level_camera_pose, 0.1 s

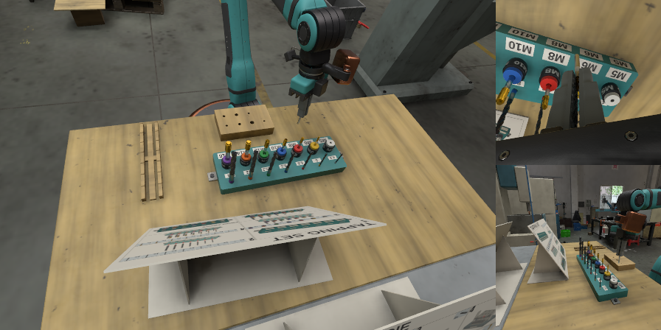R 213 495 532, 10 99 -11, 68 1 73, 4. Camera 627, 9 83 56, 99 -11 0
R553624383510599489568501573004

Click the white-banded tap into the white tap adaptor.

R571622375512599489568500573000
